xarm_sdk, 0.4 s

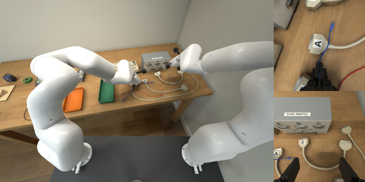R 627 -275 151, 52 10 -85, 19 -98 0, 89. L 564 -5 31, 26 -34 -90, -88 -47 -8, 2. Camera -28 0 718, 59 0 -80, 0 -100 0
right.set_servo_cartesian([626.8, -275.2, 150.5, 179.8, -31.9, 10.9])
right.set_gripper_position(850)
left.set_servo_cartesian([564.3, -5.0, 31.3, -174.9, -24.8, -64.2])
left.set_gripper_position(17)

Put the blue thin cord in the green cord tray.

right.set_servo_cartesian([626.7, -275.1, 150.4, 179.8, -31.9, 11.0])
left.set_servo_cartesian([564.2, -5.0, 45.3, -174.9, -24.8, -64.1])
left.set_gripper_position(0)
